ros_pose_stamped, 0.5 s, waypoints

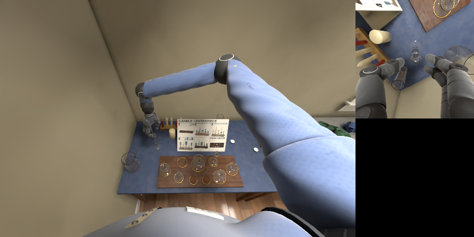R 685 179 245, -1 0 -100, -80 60 1, 50, tips 0 -37 176, 15 35 178, -15 35 178. Base. Camera 138 -3 978, 68 -1 -74, -1 -100 0
pose: {position: {x: 0.6849, y: 0.1787, z: 0.2454}, orientation: {x: 0.449, y: -0.894, z: -0.003, w: 0.002}}
gripper: {position: 0.0499}
thumb: {thumb_x: 0.0000, thumb_y: -0.0370, thumb_z: 0.1762}
index: {index_x: 0.0152, index_y: 0.0355, index_z: 0.1779}
middle: {middle_x: -0.0152, middle_y: 0.0353, middle_z: 0.1780}
base: {forward: 0.0000, left: 0.0000, turn_left: 0.000}

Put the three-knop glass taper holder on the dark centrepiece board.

pose: {position: {x: 0.6841, y: 0.1794, z: 0.2002}, orientation: {x: 0.449, y: -0.894, z: -0.001, w: -0.002}}
gripper: {position: 0.0347}
thumb: {thumb_x: 0.0000, thumb_y: -0.0298, thumb_z: 0.1762}
index: {index_x: 0.0152, index_y: 0.0265, index_z: 0.1779}
middle: {middle_x: -0.0152, middle_y: 0.0264, middle_z: 0.1780}
